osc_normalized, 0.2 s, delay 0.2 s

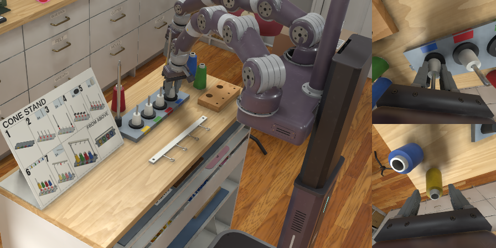R 651 -295 86, 17 -4 -98, 18 98 0, 70. L 523 -88 38, 17 -9 -98, 50 86 0, 31. Base. Camera -371 1495 1188, 37 -72 -59, -85 -51 9

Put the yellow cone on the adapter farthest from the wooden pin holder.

[-0.003, 0.000, -0.035, 0.000, 0.000, 0.000, -0.50, 0.000, 0.000, 0.000, 0.000, 0.000, 0.000, 0.42, 0.000, 0.000, 0.000]
